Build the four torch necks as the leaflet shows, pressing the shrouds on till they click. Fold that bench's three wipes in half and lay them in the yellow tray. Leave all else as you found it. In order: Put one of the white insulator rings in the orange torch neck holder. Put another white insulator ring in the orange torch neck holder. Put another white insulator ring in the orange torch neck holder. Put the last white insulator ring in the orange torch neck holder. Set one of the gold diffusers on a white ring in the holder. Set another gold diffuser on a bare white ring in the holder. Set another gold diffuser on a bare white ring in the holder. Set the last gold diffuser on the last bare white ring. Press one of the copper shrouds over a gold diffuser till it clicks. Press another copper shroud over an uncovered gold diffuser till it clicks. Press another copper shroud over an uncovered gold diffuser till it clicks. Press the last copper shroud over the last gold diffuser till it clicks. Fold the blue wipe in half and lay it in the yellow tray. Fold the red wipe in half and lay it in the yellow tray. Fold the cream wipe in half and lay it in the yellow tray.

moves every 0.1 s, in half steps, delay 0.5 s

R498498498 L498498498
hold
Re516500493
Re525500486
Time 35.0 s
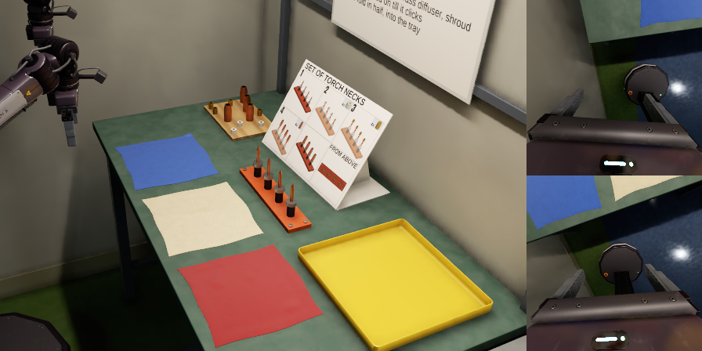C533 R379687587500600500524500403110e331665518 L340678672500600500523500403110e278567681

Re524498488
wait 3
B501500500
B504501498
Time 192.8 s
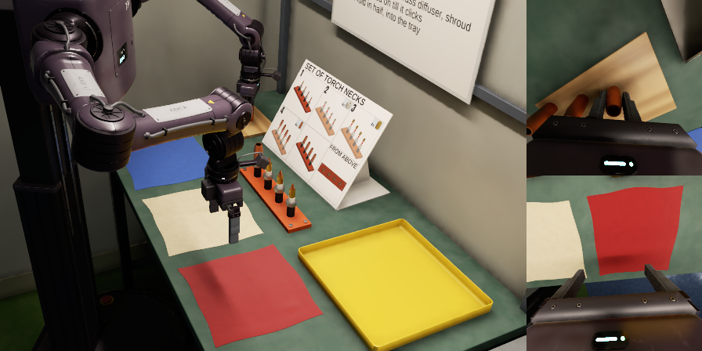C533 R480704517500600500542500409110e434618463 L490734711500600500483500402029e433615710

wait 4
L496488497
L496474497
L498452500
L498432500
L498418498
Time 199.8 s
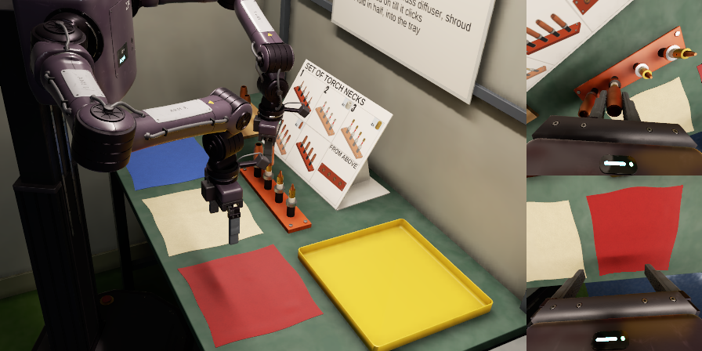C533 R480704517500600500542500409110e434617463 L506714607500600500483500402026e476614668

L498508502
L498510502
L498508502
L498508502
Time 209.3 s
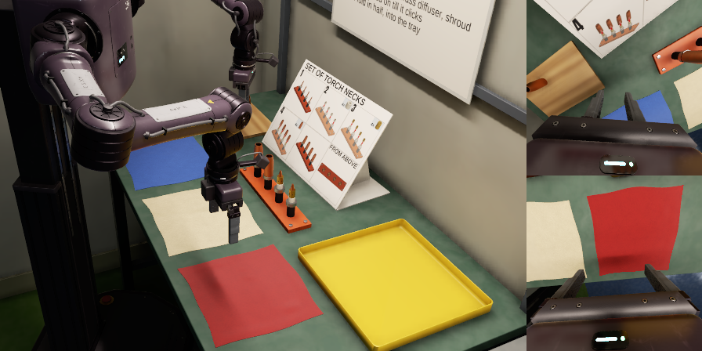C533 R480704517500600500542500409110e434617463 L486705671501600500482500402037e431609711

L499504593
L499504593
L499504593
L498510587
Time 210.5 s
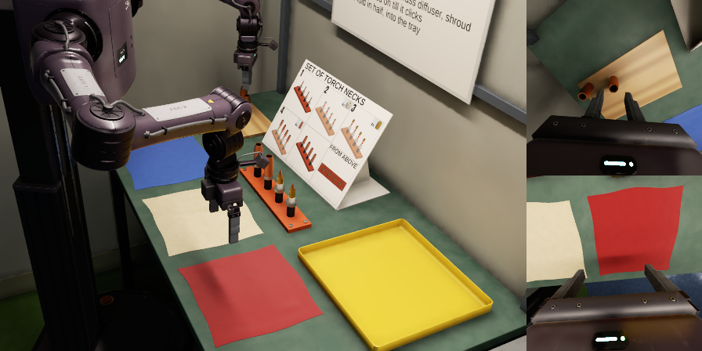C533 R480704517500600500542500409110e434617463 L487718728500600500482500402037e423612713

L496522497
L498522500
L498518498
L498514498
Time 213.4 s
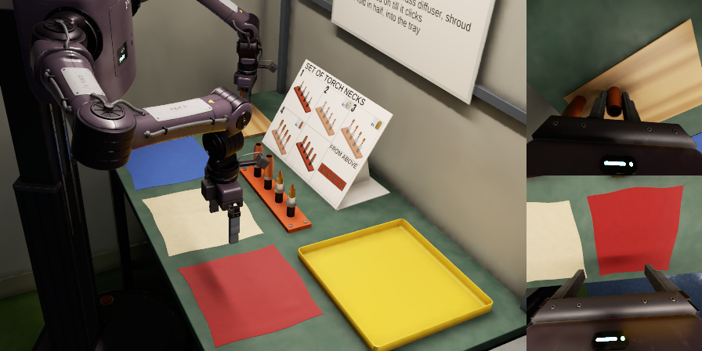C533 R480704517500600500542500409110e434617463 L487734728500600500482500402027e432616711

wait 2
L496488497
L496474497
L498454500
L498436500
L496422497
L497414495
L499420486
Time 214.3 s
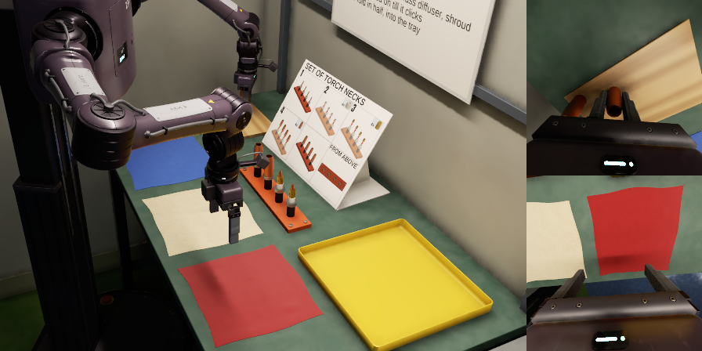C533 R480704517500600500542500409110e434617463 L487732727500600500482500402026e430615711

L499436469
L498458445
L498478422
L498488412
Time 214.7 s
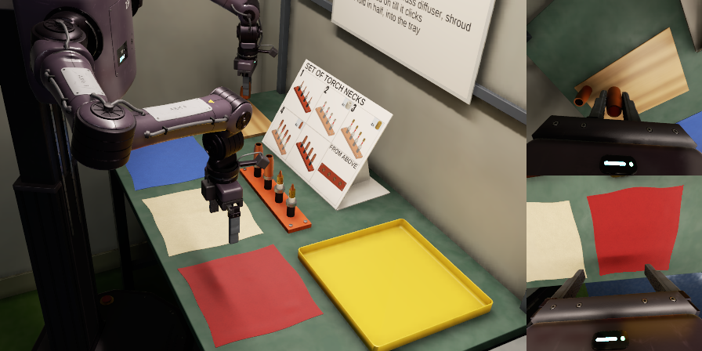C533 R480704517500600500542500409110e434617463 L487718727500600500482500402026e425612713

L496490410
L498488410
L498488410
L498490410
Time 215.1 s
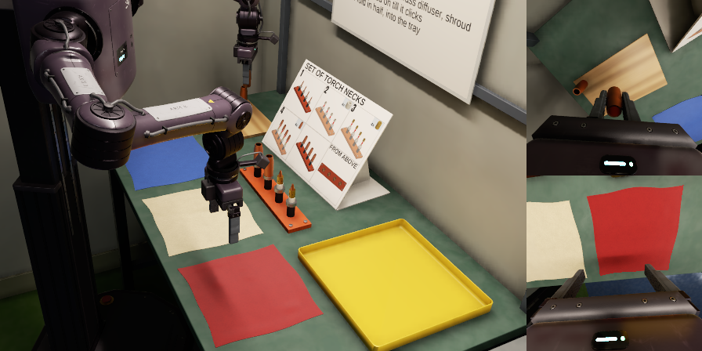C533 R480704517500600500542500409110e434617463 L487706719500600500482500402026e418610714

L498490410
Re504500501 L496490410e538494491
L496490410e546492490
Re504500501 L500488411e552492485
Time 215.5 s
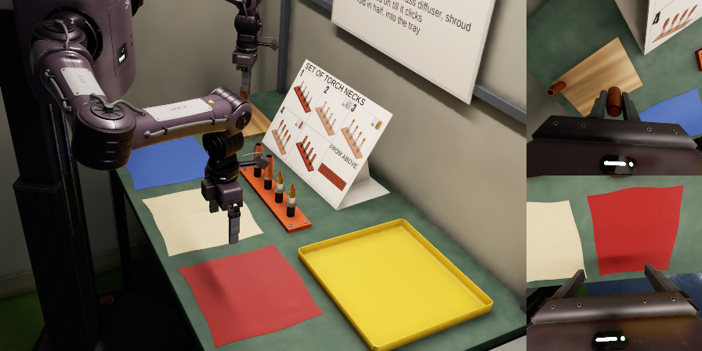C533 R480704517500600500542500409110e434617463 L487704699500600500483500402026e419610714

L498490412
L503490413
L508492412
L518496414
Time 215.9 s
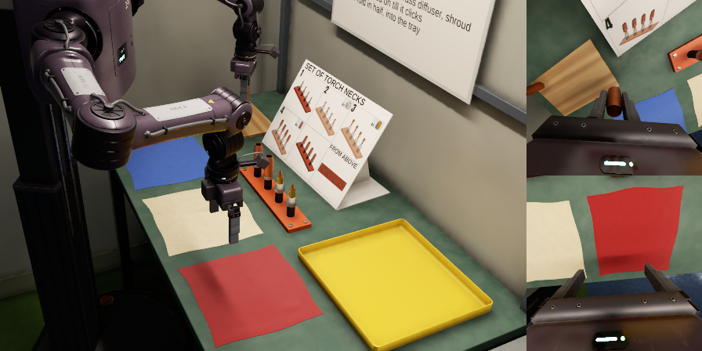C533 R480704517500600500542500409110e434617463 L487702676500600500483500402026e427609712

L525498415
L529500418e577492447
L531500418
L531500418
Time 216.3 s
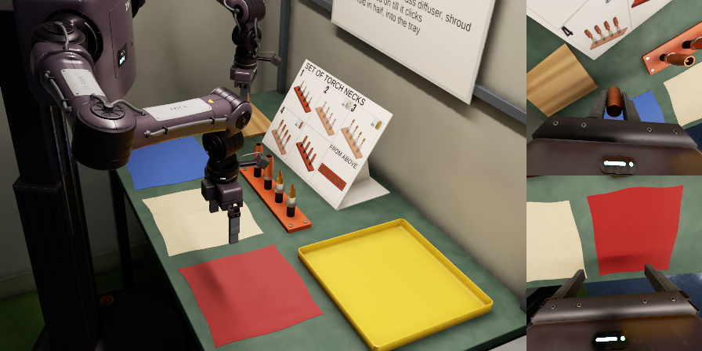C533 R480704517500600500542500409110e434617463 L488701659500600500483500402026e436608709

L529500418
L529500418
L529500418
L529500418e549502421
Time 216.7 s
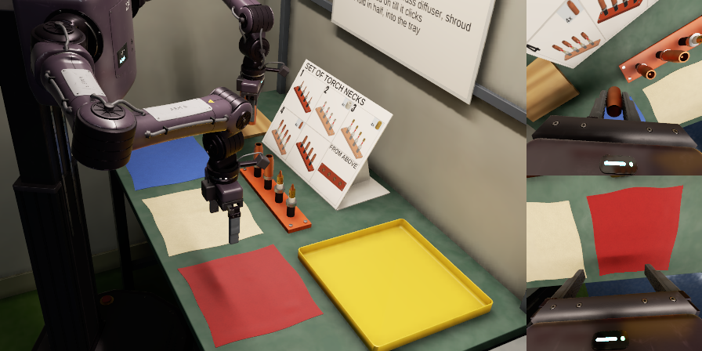C533 R480704517500600500542500409110e434617463 L494701641500600500483500402026e453607699

Re504506503 L529500418e546488415
L531502420500500498500e540480414
L530500422
L527498428
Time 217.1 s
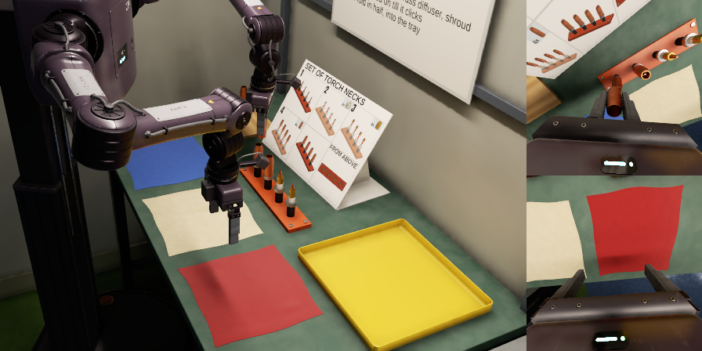C533 R480704517500600500542500409110e434617463 L501701622500600500482500402026e467608685

L521500441
L516498458
L508498477
L501498492
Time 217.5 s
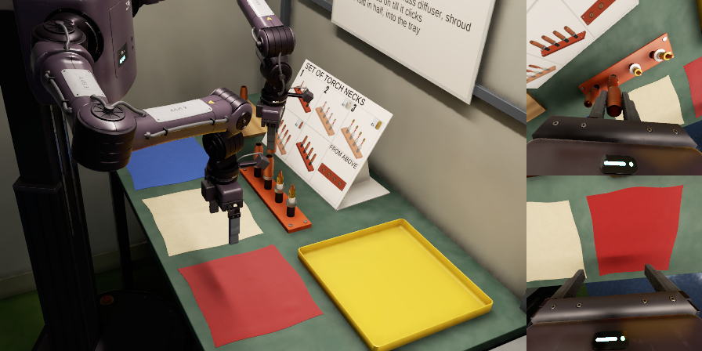C533 R480704517500600500542500409110e434617463 L509702601500600500483500402026e478606663

hold
hold
hold
hold
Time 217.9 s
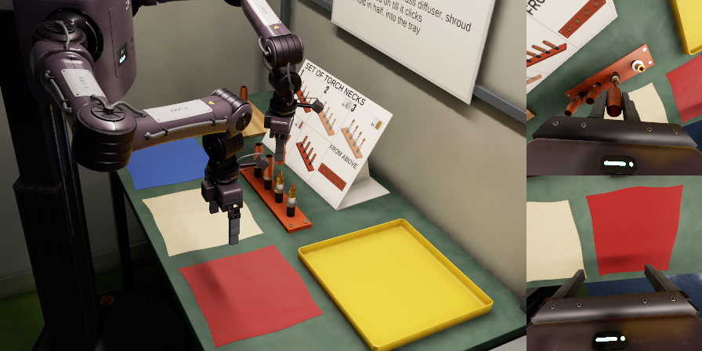C533 R480704517500600500542500409110e434617463 L513702591500600500483500402026e481607653

hold
hold
L497500506
L499500508
hold
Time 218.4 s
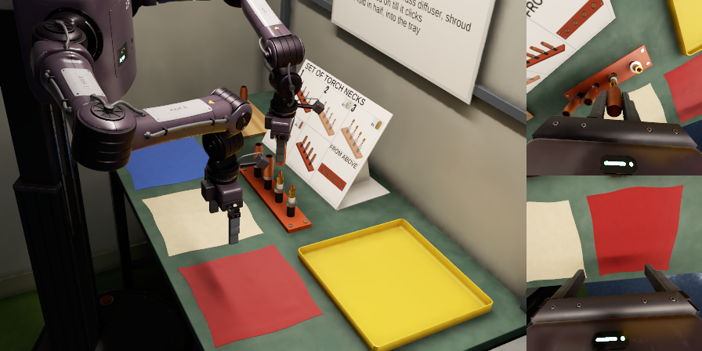C533 R480704517500600500542500409110e434617463 L513702590500600500482500402026e481607652

hold
hold
L498506502
L500516502
L500524502
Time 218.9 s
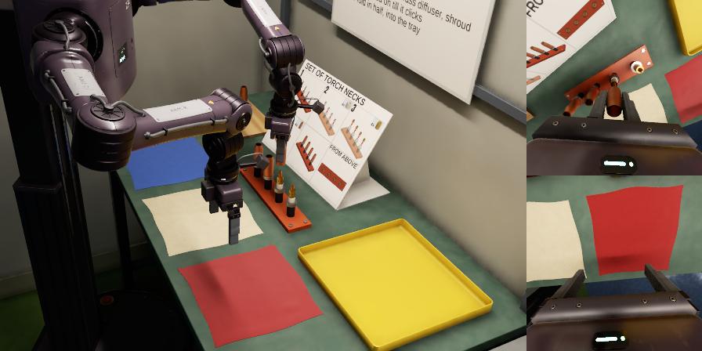C533 R480704517500600500542500409110e434617463 L513702591500600500482500402026e481607652

L498524502
L498518502
L498512502
hold
L498500502
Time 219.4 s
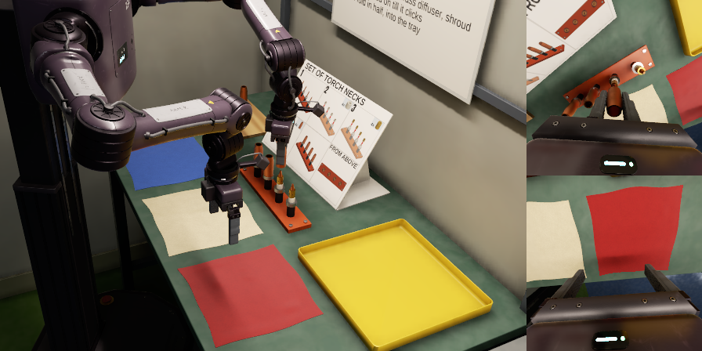C533 R480704517500600500542500409110e434617463 L514705591500600500483500402026e481608652

hold
hold
hold
L497502504
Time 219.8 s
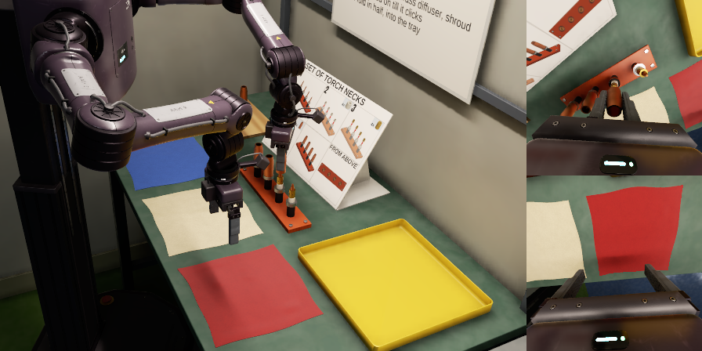C533 R480704517500600500542500409110e434617463 L514709591500600500483500402026e481611651

L497506504
L497508504
L498508502
L498508502e502500490
L497508504
L498508502
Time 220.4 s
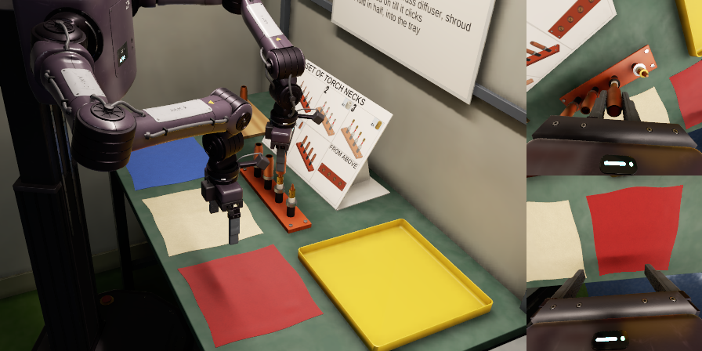C533 R480704517500600500542500409110e434617463 L514710591500600500482500402026e481611651

L498508502
L497508504
L497508504
L497508504
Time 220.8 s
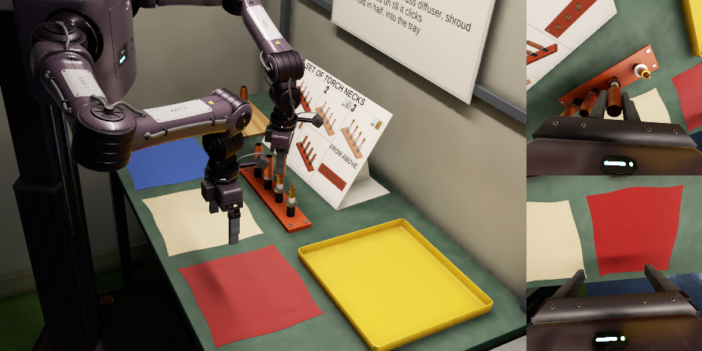C533 R480704517500600500542500409110e434617463 L514712591500600500482500402026e481612650

L498508502
L498508502
L498508502
L498508502
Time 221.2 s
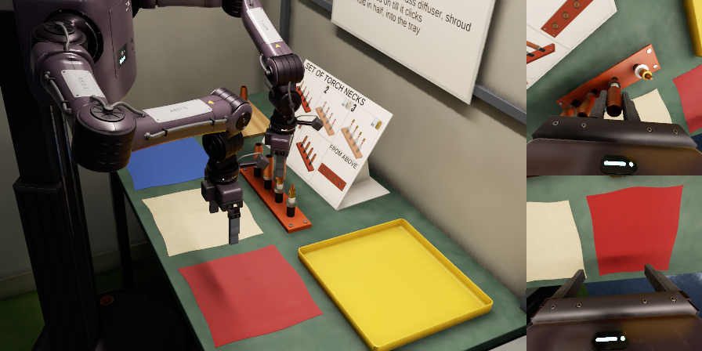C533 R480704517500600500542500409110e434617463 L514715591500600500483500402026e481613650

L498508502
L498508502
L498508502
L498510502
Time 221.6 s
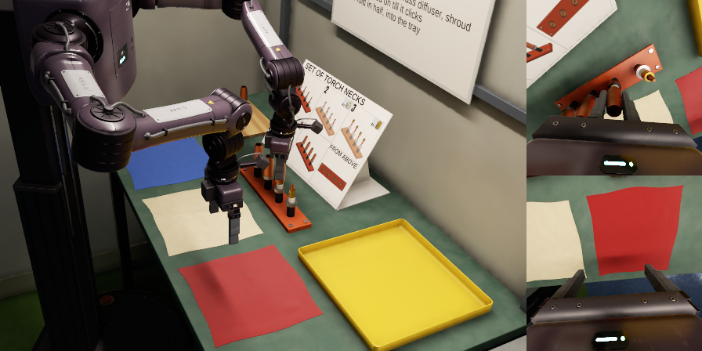C533 R480704517500600500542500409110e434617463 L514717591500600500482500402026e481614649

L500498502
L500490502
hold
hold
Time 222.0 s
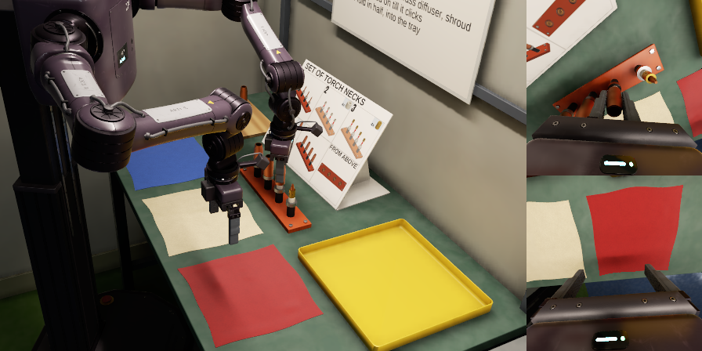C533 R480704517500600500542500409110e434617463 L514719591500600500483500402026e481616649

hold
L498498502
hold
L496502501
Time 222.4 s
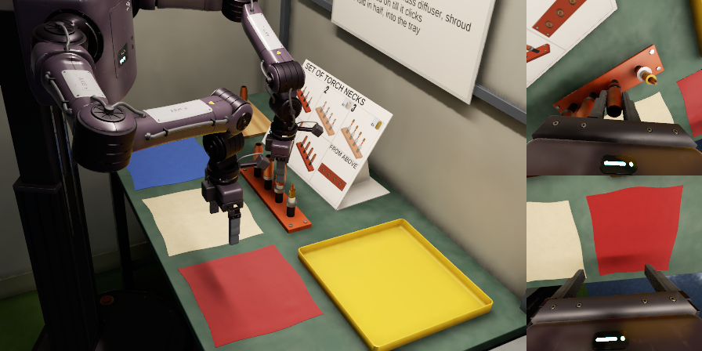C533 R480704517500600500542500409110e434617463 L514719591500600500483500402026e481616649

L495504503
L497506504
L498506502
L498506502
L497506504
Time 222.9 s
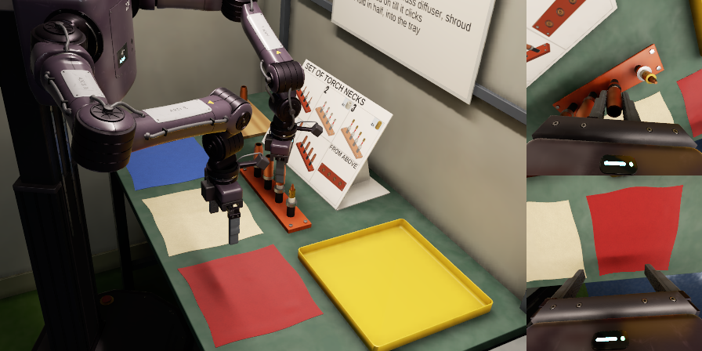C533 R480704517500600500542500409110e434617463 L514719591500600500483500402026e481616649

L497504504
L498504502
hold
hold
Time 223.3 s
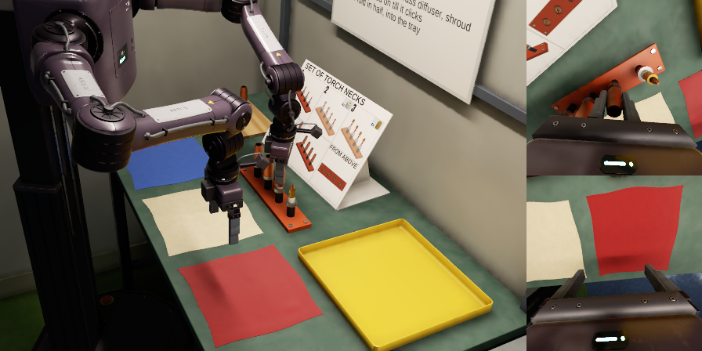C533 R480704517500600500542500409110e434617463 L514720591500600500483500402026e481617649

hold
L499498504500500500490
hold
hold
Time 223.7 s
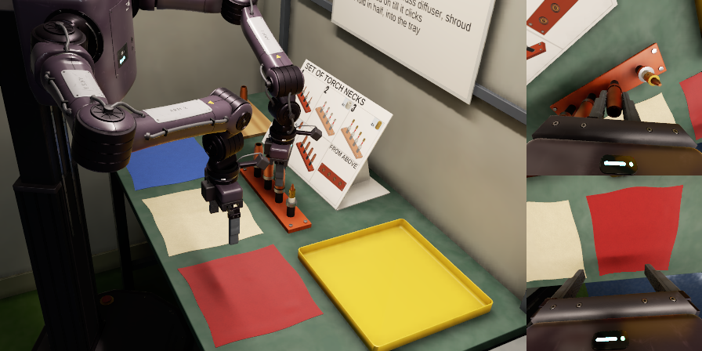C533 R480704517500600500542500409110e434617463 L514722591500600500483500402026e481618648

hold
hold
hold
hold
hold
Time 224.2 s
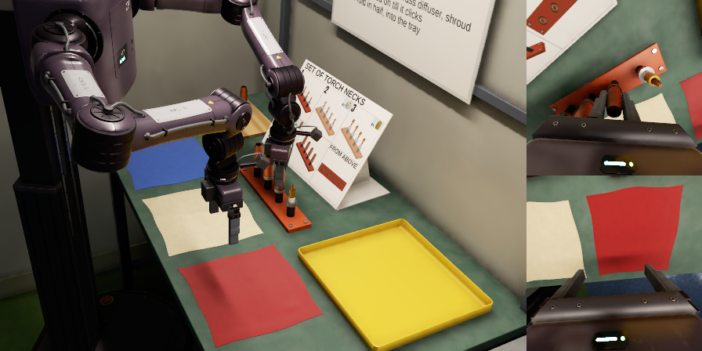C533 R480704517500600500542500409110e434617463 L514722591500600500482500402026e481618648

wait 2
L498500502
hold
L498502502
L498504502
L497506504
L497508504
L497510504
L497512504
L497514504
L497516504
hold
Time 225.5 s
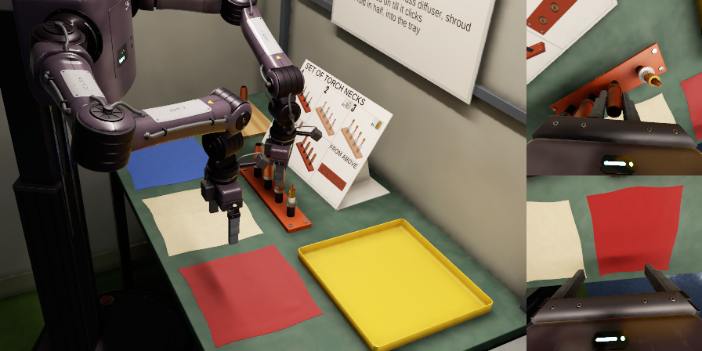C533 R480704517500600500542500409110e434617463 L514722591500600500483500402026e481618648

L497516504
L497518504
hold
hold
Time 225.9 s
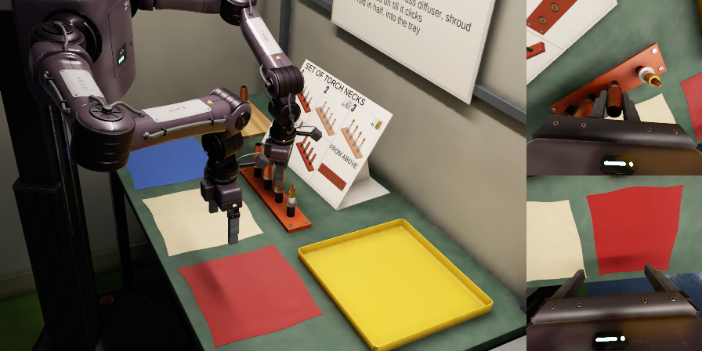C533 R480704517500600500542500409110e434617463 L514722591500600500483500402026e481618648

hold
L497514504
L497510504
L497506504
L497502504
L497498504
L497496504
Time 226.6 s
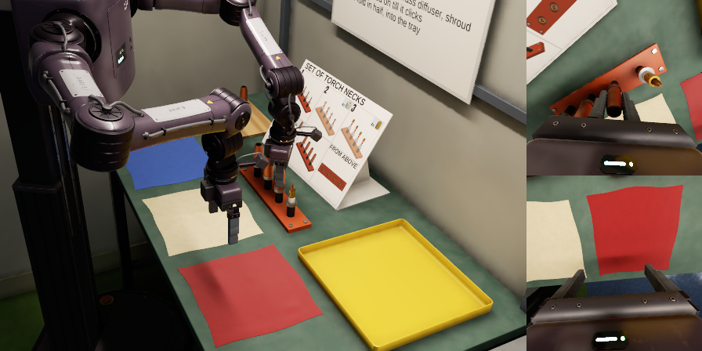C533 R480704517500600500542500409110e434617463 L514722591500600500483500402026e481618648

L497494504
hold
hold
L497498504
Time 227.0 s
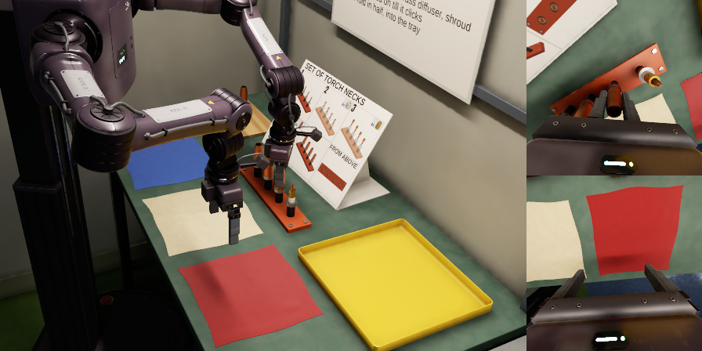C533 R480704517500600500542500409110e434617463 L514722591500600500483500402026e481618648

hold
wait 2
L498498502
hold
hold
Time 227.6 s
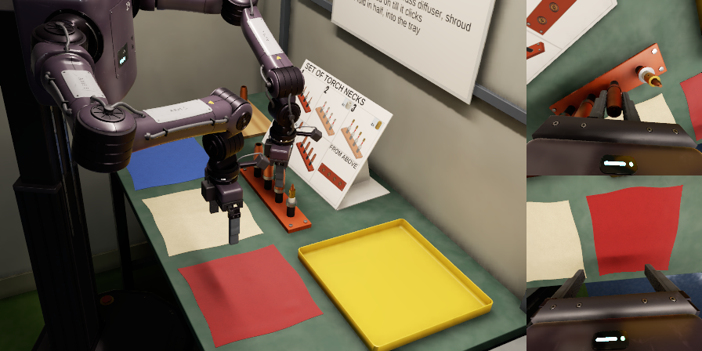C533 R480704517500600500542500409110e434617463 L514722591500600500483500402026e481618648

hold
L497498504500500500511
hold
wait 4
L498496502
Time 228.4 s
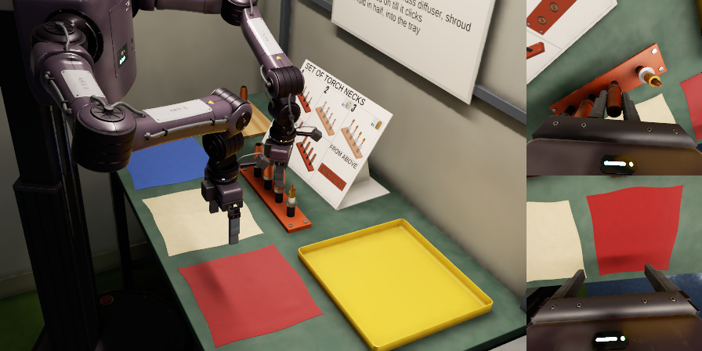C533 R480704517500600500542500409110e434617463 L514722591500600500483500402026e481618648

L498486502
L498470502
L497450504
L497434506
L493428515
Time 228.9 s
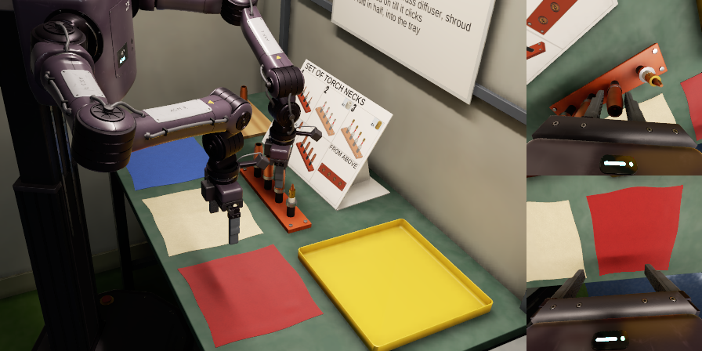C533 R480704517500600500542500409110e434617463 L514722591500600500483500402037e481618648

L486436530
L476462557e486472554
L467488579
L463500591
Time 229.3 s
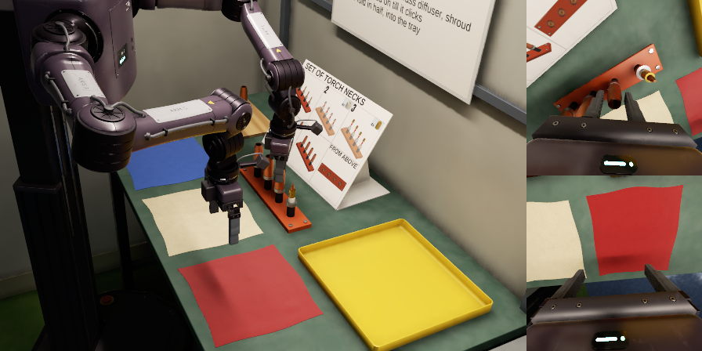C533 R480704517500600500542500409110e434617463 L514714591500600500482500402037e481613651

L463502593
L463502593
L463502591e457492571
L461502591
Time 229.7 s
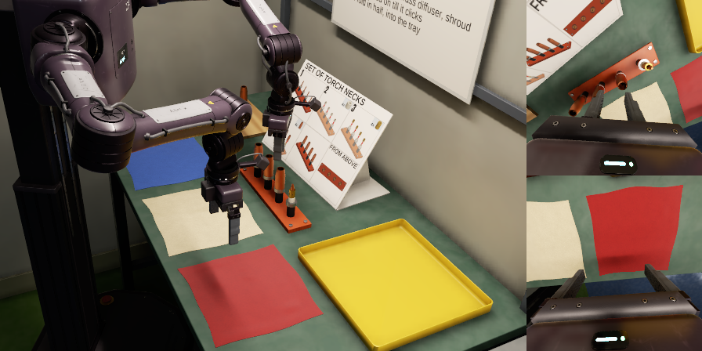C533 R480704517500600500542500409110e434618463 L510703600501600500483500402037e478607665

L461502591
L461504591
L463500591
L463500591
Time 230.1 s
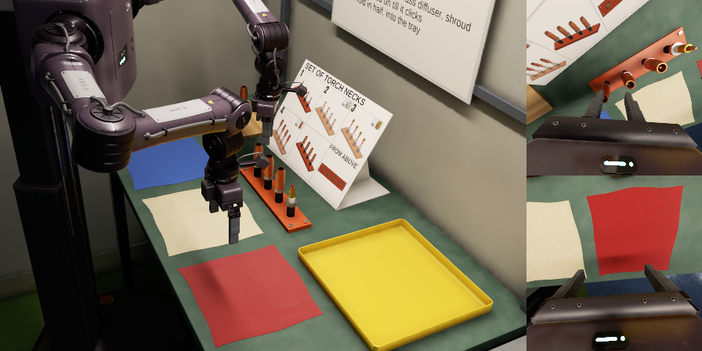C533 R480704517500600500542500409110e434618463 L503703618501600500483500402037e471607679

L463502591
L468502590
L475502591
L485502593
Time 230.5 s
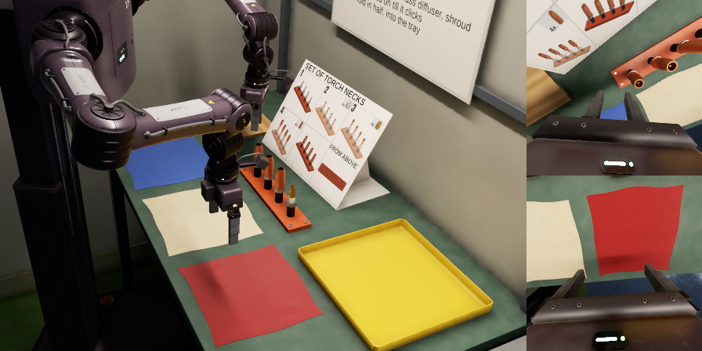C533 R480704517500600500542500409110e434617463 L495704638500600500483500402037e457606695

L493504594
L497504597
L497504597
L495504595
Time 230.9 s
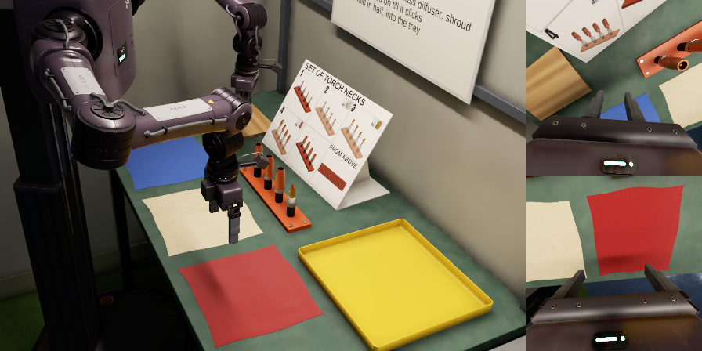C533 R480704517500600500542500409110e434617463 L488704659500600500483500402037e439608708

L495502595
L495502597
L495504595
L495504595
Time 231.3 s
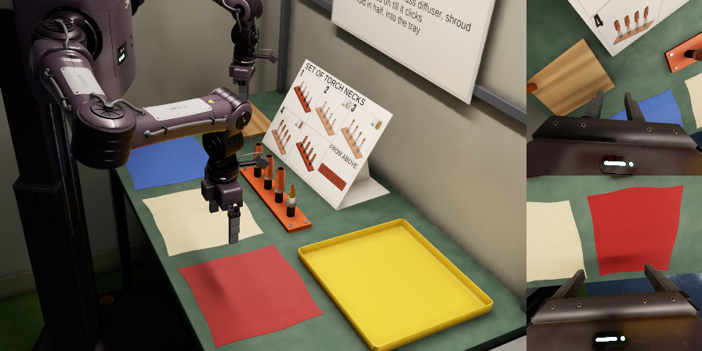C533 R480704517500600500542500409110e434617463 L486705683500600500482500402037e423609714

L495502595
L495502595
L497502593
L497502593
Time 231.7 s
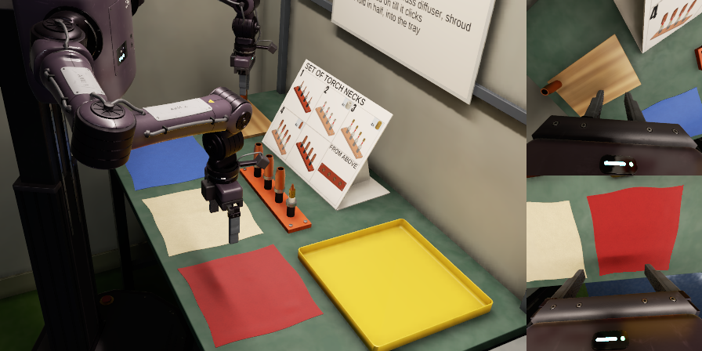C533 R480704517500600500542500409110e434617463 L485706702500600500482500402037e418610714

L496508589
L496528568
L496548544
L496560520
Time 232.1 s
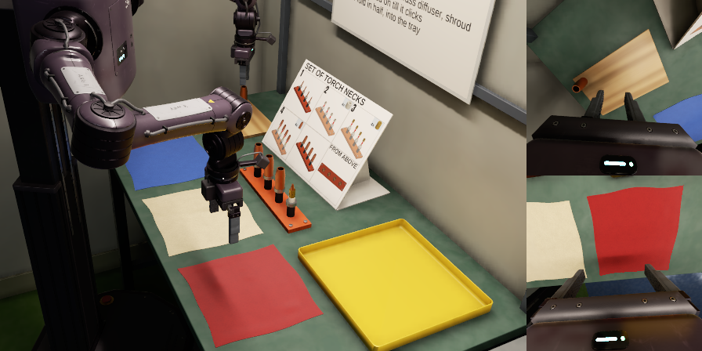C533 R480704517500600500542500409110e434617463 L485708724500600499483500402037e417610715

L497562504
L496546497
L496528497500500500500
L496522497
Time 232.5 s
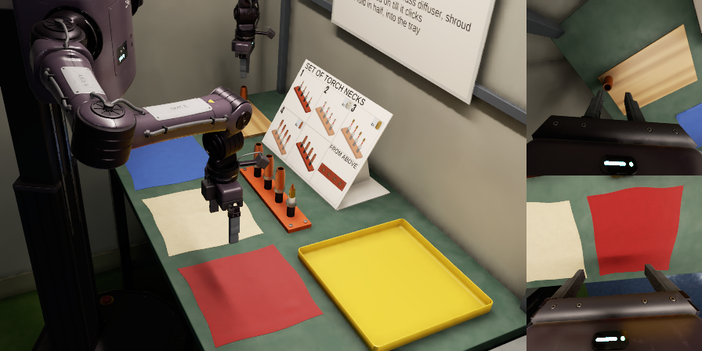C533 R480703517500600500542500409110e434617463 L484711743500600499483499402037e423611713

L498524498e518506491
L498524498
L500520498
L496518497
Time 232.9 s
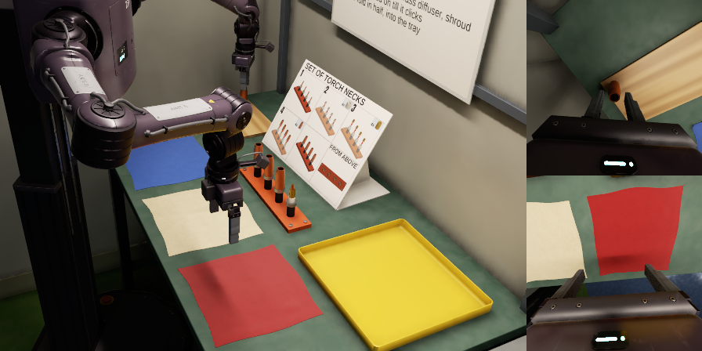C533 R480704517500600500542500409110e434617463 L484724746500600500482500402037e430615711

L496514499
L498508500
L498504498
L498502498
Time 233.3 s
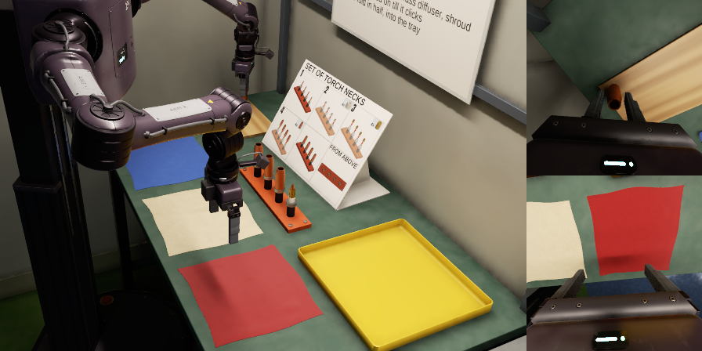C533 R480704517500600500542500409110e434617463 L484731746500600499482499402037e434617710

hold
hold
hold
hold
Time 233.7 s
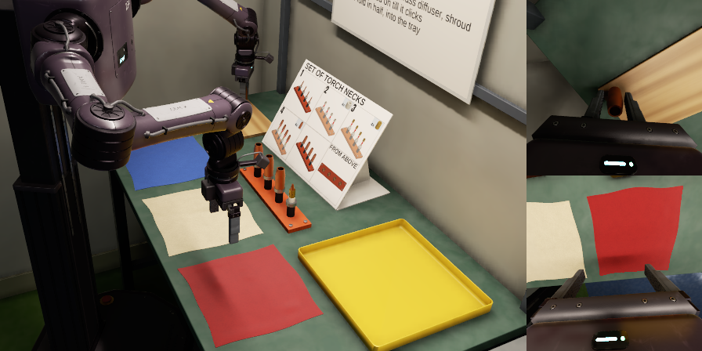C533 R480703517500600500542500409110e434617463 L484734746500600500482499402037e435618709

L496496497
L497496493
hold
L499496496
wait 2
